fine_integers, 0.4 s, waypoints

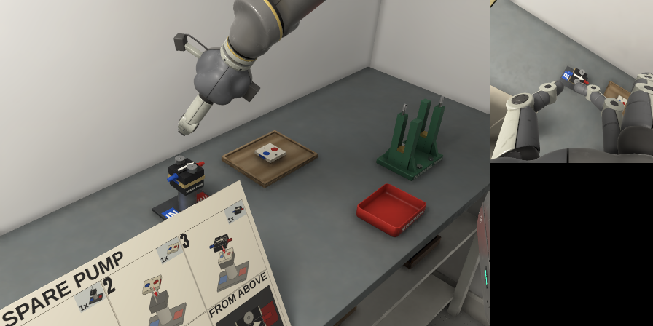R 682 -156 285, 52 -15 -84, -7 -99 14, 19, tips 0 -26 175, 30 119 162, 0 16 176, -30 123 158. Base. Camera 346 670 803, 22 -79 -57, -96 -29 3
68186,-15650,28476,28789,-448,8137,1908,0,-2647,17477,3034,11878,16213,0,1591,17579,-3034,12280,15832,0,0,0

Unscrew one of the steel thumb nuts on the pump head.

69600,-19796,25527,28789,-605,7987,2730,0,-2652,17570,3034,12580,15623,0,2420,17800,-3034,12517,15677,12,0,-2
